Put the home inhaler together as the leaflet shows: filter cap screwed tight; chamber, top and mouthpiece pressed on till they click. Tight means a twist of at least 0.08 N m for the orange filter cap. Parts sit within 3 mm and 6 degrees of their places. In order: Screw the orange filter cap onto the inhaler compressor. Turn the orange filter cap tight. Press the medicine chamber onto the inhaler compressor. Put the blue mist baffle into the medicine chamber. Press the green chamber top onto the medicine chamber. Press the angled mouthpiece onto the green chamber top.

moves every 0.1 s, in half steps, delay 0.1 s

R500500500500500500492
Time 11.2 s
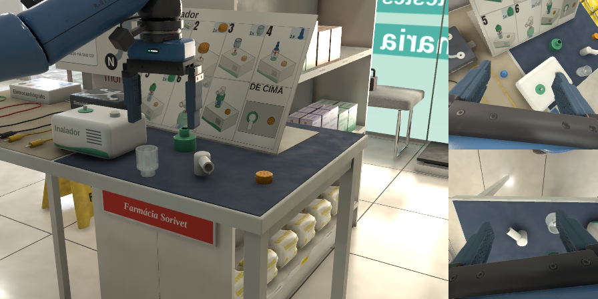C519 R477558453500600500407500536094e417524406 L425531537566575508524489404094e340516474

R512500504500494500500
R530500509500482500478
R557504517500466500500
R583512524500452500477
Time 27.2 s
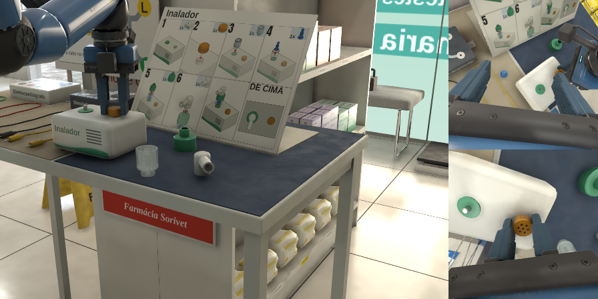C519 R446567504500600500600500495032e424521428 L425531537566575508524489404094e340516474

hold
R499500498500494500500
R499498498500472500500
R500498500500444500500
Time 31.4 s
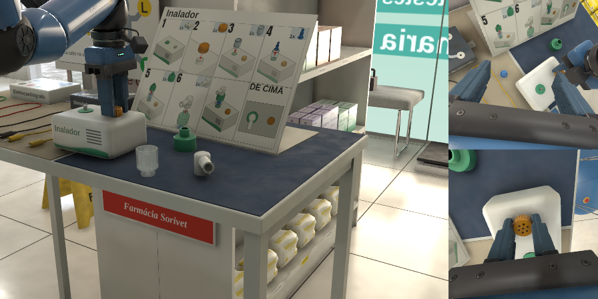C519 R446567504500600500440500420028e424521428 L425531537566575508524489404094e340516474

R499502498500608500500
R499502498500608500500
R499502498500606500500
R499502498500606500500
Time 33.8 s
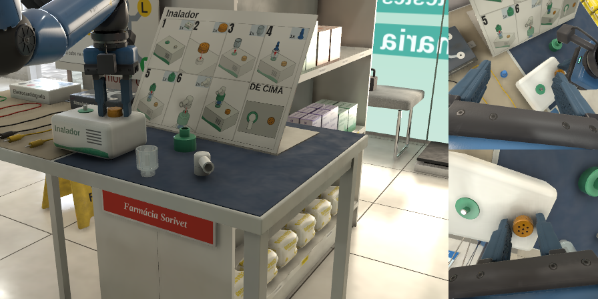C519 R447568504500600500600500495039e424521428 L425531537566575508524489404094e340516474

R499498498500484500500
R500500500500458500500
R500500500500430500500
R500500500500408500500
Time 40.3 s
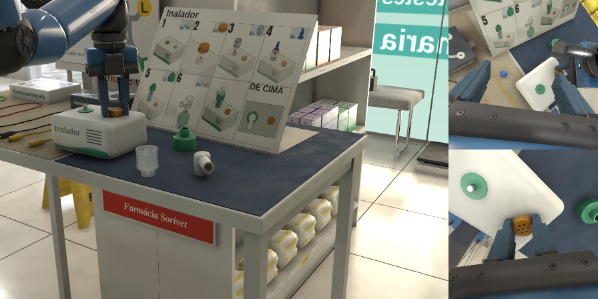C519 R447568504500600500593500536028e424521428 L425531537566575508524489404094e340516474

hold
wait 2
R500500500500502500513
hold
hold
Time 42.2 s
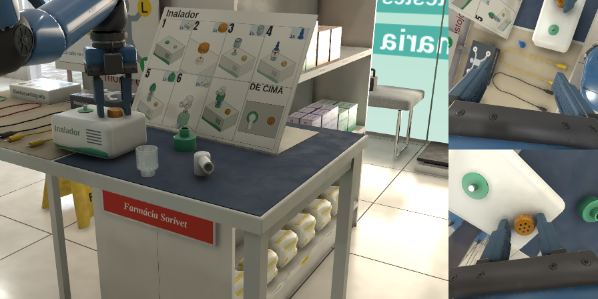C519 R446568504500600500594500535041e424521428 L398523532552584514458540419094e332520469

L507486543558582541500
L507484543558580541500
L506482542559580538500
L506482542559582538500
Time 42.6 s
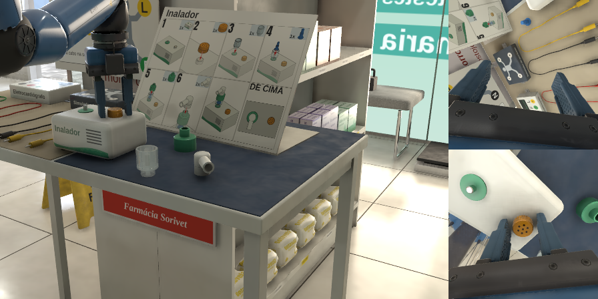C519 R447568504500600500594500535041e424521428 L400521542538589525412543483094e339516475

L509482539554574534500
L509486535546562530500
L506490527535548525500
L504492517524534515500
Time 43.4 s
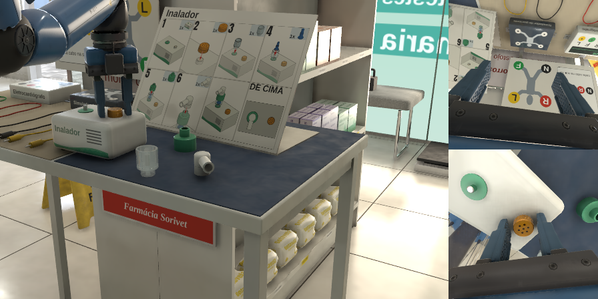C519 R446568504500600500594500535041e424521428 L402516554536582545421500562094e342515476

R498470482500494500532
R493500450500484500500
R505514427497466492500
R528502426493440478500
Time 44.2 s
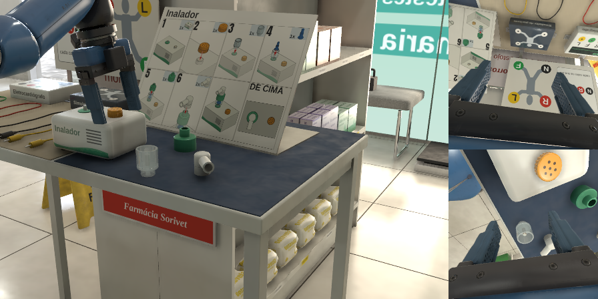C519 R453563484521598500557488581073e419524409 L402516553536582545421500561094e342515476

R530508454490418466500
R522516461490418466500
R512524468491420468500
R505530475490426471500
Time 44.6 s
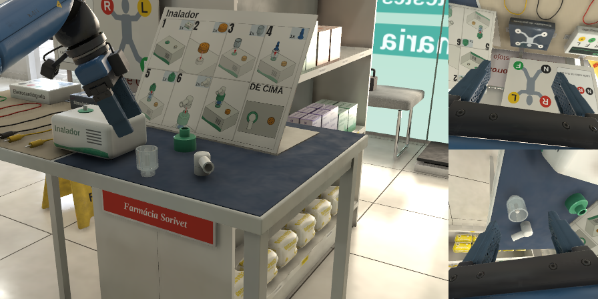C519 R460565473543589513494488599073e413522389 L402516554536582545421500561094e342515476

R501530483493438476500
R499522491496458483500
R498512497497476492500
R499506498498490497500
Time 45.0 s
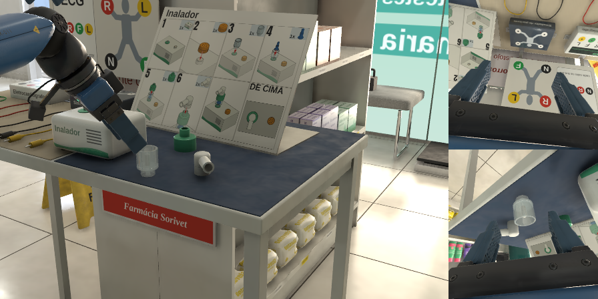C519 R461571469548582530449499586073e408518375 L402516553536582545421500561094e342515476

hold
hold
hold
R506510506501500502494
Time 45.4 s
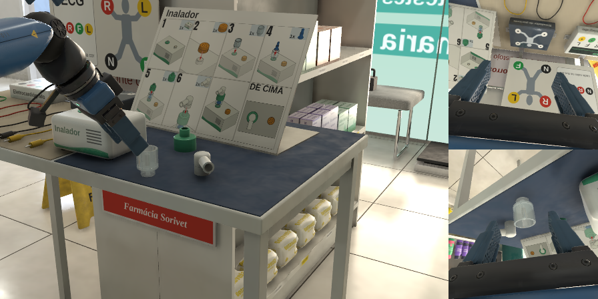C519 R461571469548582531445501584073e408518375 L402516554536582545421500561094e342515476

R514522510501500502486
R518530512
R519534514500500500482
R518530512
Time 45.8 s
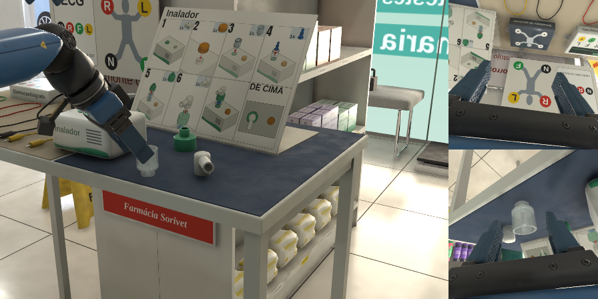C519 R464577471548582532445500584059e407519378 L402516554536582545421500561094e342515476

R516524509
R508512504
hold
R499500498
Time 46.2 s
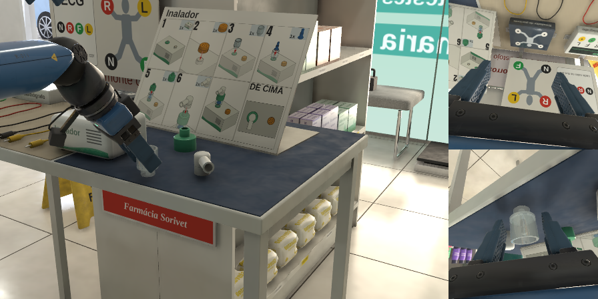C519 R466581473548582532445500584055e407520382 L402516554536582545421500561094e342515476

hold
R500500500500500500476
hold
hold
hold
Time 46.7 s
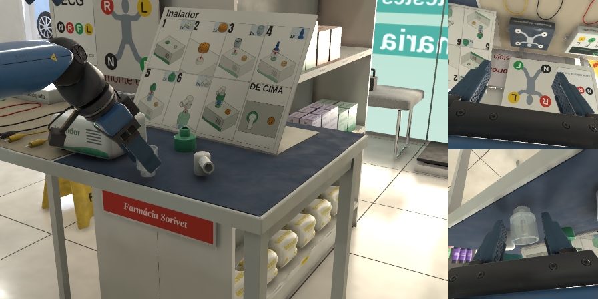C519 R466581473548582532445500584048e407520381 L402516554536582545421500561094e342515476

hold
hold
R500496500
R498480501500500500490
R497462502500498500500
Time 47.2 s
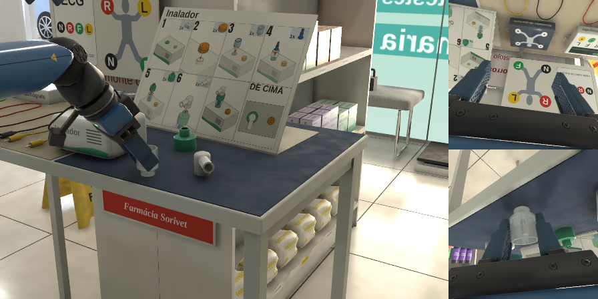C519 R466581473548582532445500584038e407520381 L402516554536582545421500561094e342515476

R487444513500494500500
R476430528500490500500
R460424548499484498500
R445428563500478500500
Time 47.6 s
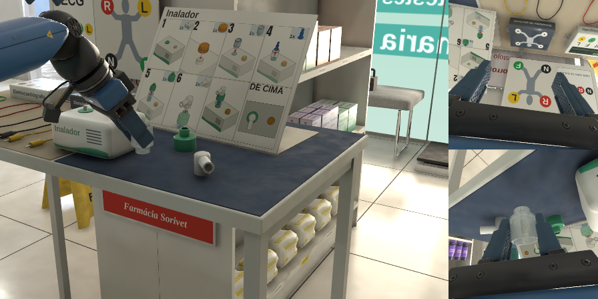C519 R463569476546582534441500581038e409520381 L402516554536582545421500561094e342515476

R438436572500474500500
R434446577500472500500
R427466582501470502500
R422486585501470502500
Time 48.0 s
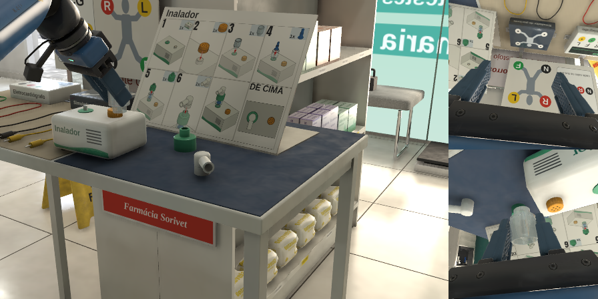C519 R450555491540582542427501569038e416523389 L402516554535582545421500561094e342515476

R424504584500470500500
R431516577500472500500
R448518559501478502500
R465514538501484502500
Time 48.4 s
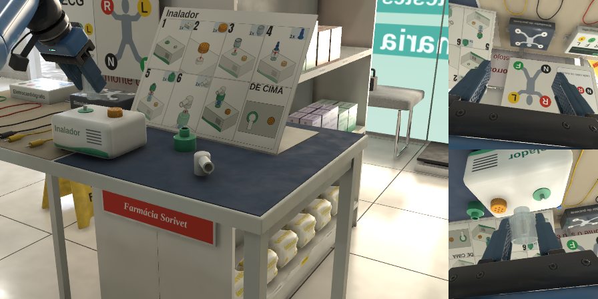C519 R434555509530582549414501551038e418524402 L402516554535582545421500561094e342515476

R483508518
R496502505500498500500
hold
hold
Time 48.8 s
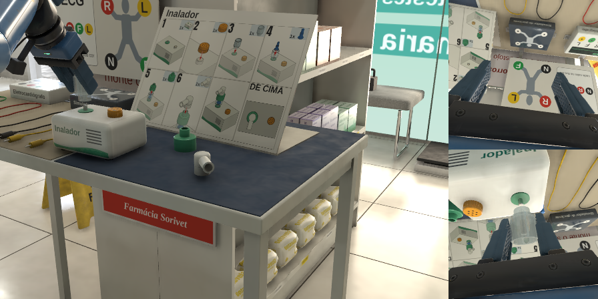C519 R429557515526582551411500545038e418524406 L402516554536582545421500561094e342515476

R500506500
R498514501
R500514500
R499510498
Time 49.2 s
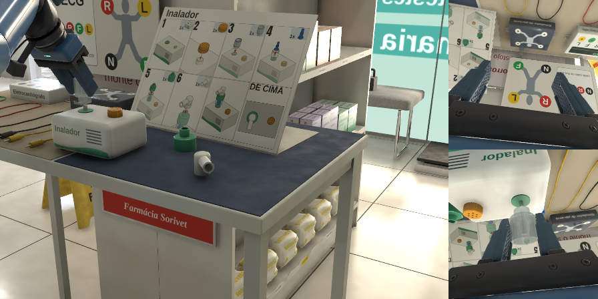C519 R429558515526582551411500545038e418524406 L402516554536582545421500561094e342515476

R498506497
R497506495
R499512498
R500518500
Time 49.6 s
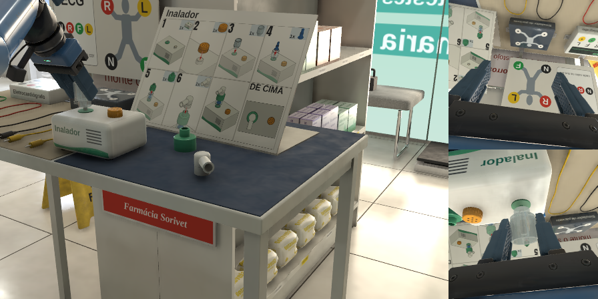C519 R429560514527581552411500545038e418524405 L402516554536582545421500561094e342515476

R500520500
R499522498
hold
hold
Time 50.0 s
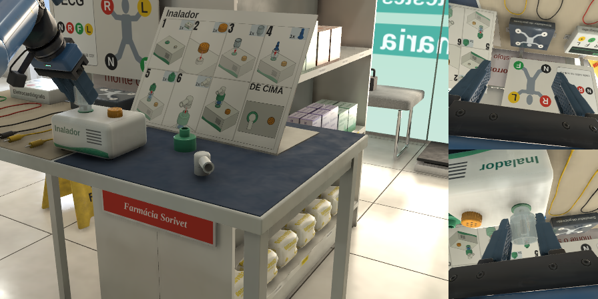C519 R429562514527581552411500545038e418524405 L402516553536582545421500561094e342515476

R500508500
R500498500
R499494498
hold
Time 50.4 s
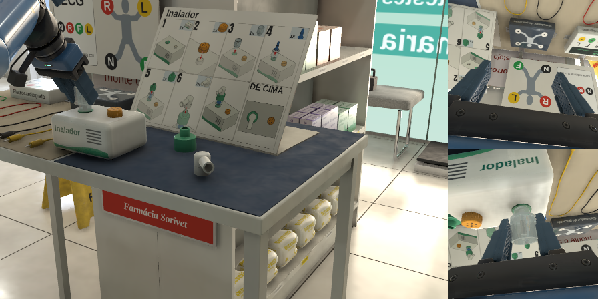C519 R429562515526582552411500545038e418524405 L402516554535582545421500561094e342515476

hold
hold
hold
R499498498500500500500
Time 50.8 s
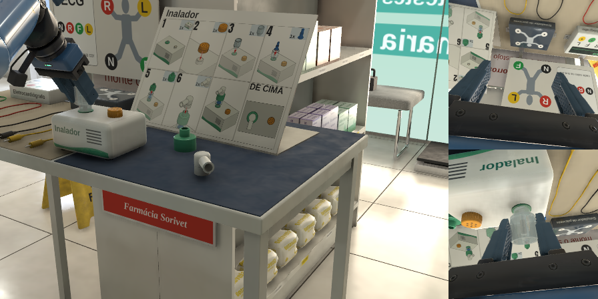C519 R429562515526582552411500545038e418524405 L402516554535582545421500561094e342515476

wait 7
R500498500500500500513
hold
hold
hold
hold
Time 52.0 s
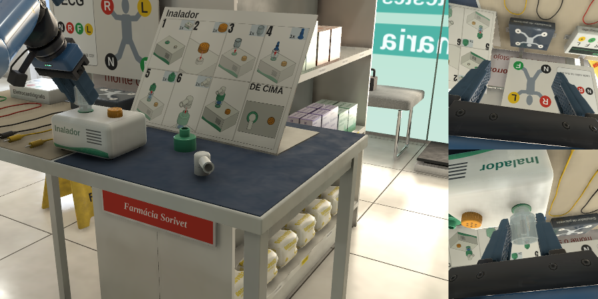C519 R429562515526581552411500545046e418524405 L402516554536582545421500561094e342515476

R499502498
hold
R496488491
R491466479498500501505
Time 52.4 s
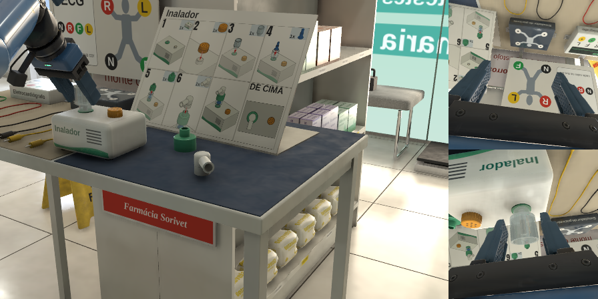C519 R429562514526582552411500545051e418524405 L402516554536582545421500561094e342515476

R489446483498490501500
R492434496500476500500
R505448533498456501497
R524476583498436501493
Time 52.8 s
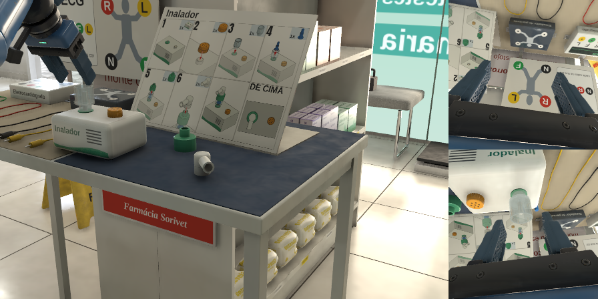C519 R427550512519582554406500533056e418524403 L402516553536582545421500561094e342515476

R537498610498424501500
R541504617498418501491
R534514598500416500500
R522528569501416502500
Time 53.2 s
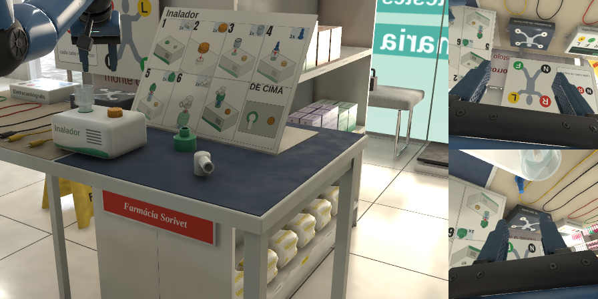C519 R435549536485583554403499475047e422522426 L402516554536582545421500561094e342515476

R514542546501418502500
R503556519502420499500
R493566497502426499500
R492556488502446499500
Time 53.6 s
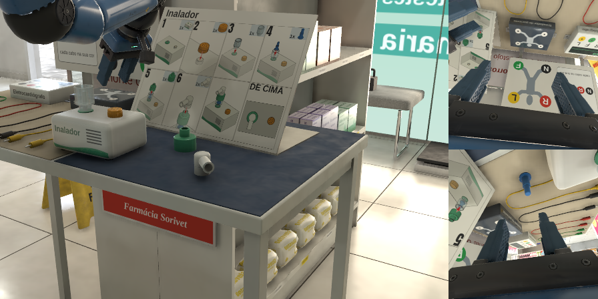C519 R437560544456582536436499423047e433513447 L402516554535582545421500561094e342515476

R494536487502466499500
R494518492502484499500
R498504497
hold
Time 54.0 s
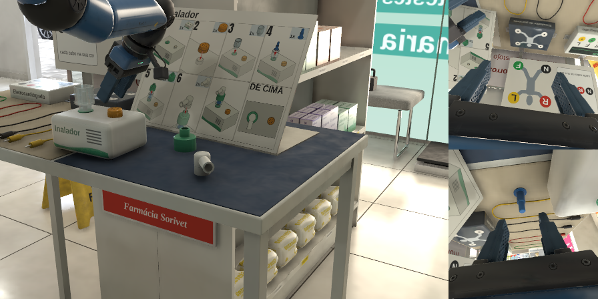C519 R436567542449582526455500411047e437509453 L402516554535582545421500561094e342515476

hold
R493512504500500500493
R487524509500500500485
R483530511
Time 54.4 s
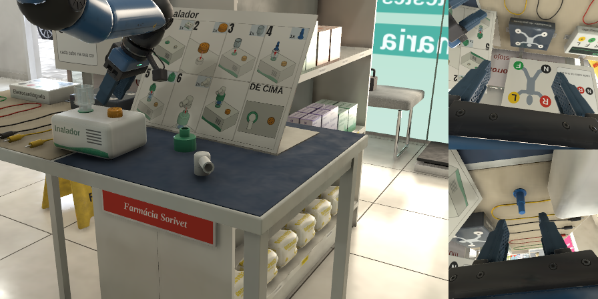C519 R435569543449582526455500411047e436509453 L402516553536582545421500561094e342515476

R481532510500500500481
R479530509
R486522507
R493512504
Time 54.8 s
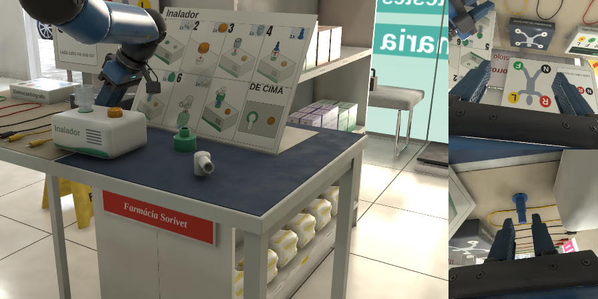C519 R431576545449582526455500411028e436507457 L402516554536582545421500561094e342515476

hold
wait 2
R499500498500500500472
hold
hold
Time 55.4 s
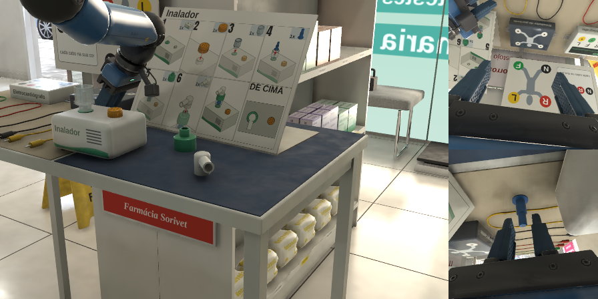C519 R431577545449582526455500411028e435507457 L402516554536582545421500561094e342515476

R500498500
hold
hold
R500488500
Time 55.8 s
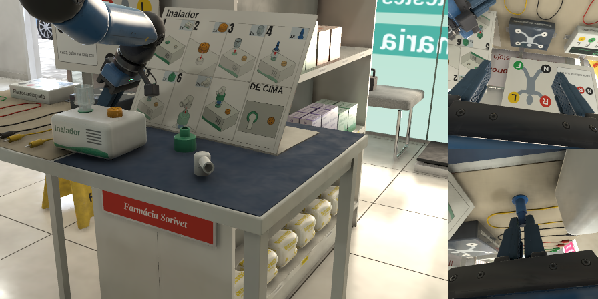C519 R431577545449582526455500411011e435507457 L402516554536582545421500561094e342515476

R500468500500502500500
R502444496500510500500
R506422491500520500500
R511408483500534500500
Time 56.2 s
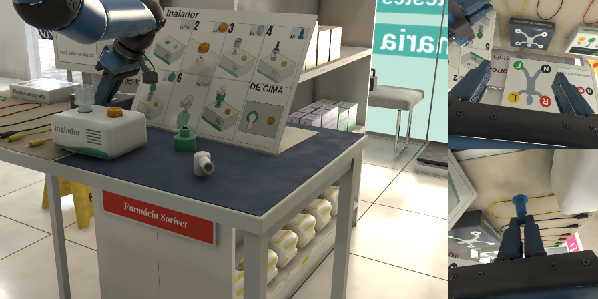C519 R431568545451582529450500413011e434509454 L402516554536582545421500561094e342515476

R516402477500548500500
R517404467500556500500
R509414448501560502500
R497432430501562502500
